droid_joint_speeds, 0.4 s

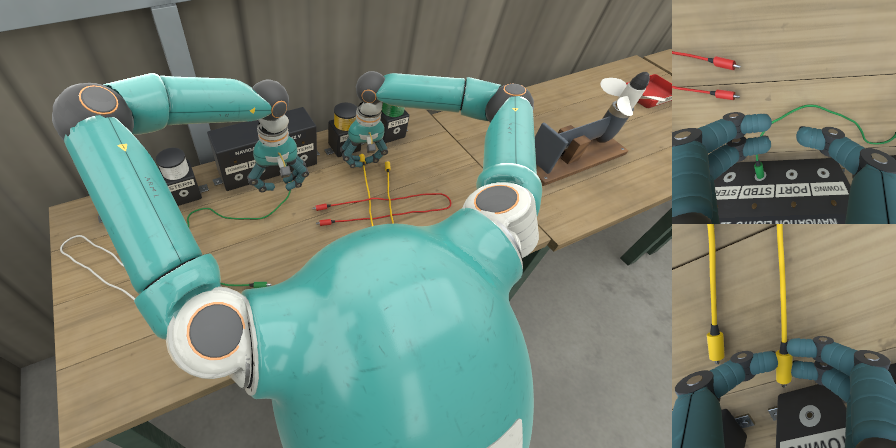R joints 94 69 -69 99 90 -84 -23, 528 -239 843, 0 1 -100, 27 96 1, 8, tips 0 -13 128, 12 10 130, -12 12 130. L joints 139 45 -105 103 -64 68 160, 455 20 929, 1 0 -100, 11 99 0, 22, tips 0 20 130, 12 -19 131, -12 -19 131. Torso joints 405. Base. Camera -175 189 1614, 55 -28 -79, -42 -91 2

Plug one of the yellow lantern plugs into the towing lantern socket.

[0.06, 0.06, 0.07, 0.26, -0.03, -0.06, -0.40, 1.00, 0.000, 0.000, 0.000, 0.000, -0.003, -0.001, 0.000, -0.003, -0.001, 0.00, 0.00, 0.00, -0.01, 0.00, 0.00, -0.01, 0.83, 0.000, 0.000, 0.000, 0.000, 0.000, 0.000, 0.000, 0.000, 0.000, 0.000, 0.000, 0.000, 0.000]
